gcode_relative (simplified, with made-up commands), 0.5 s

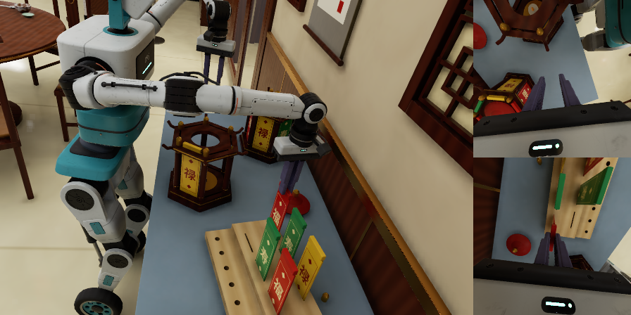R 623 -288 236, 0 0 -100, -94 -35 0, 11. L 350 150 328, 0 0 -100, -99 13 0, 35. Base. Camera 431 -1027 834, 4 82 -57, 99 5 15

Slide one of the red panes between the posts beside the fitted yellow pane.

T1 G91 G1 X-12.2 Y7.5 Z91.0 A-0.2 B-0.1 C-0.6 S0.0
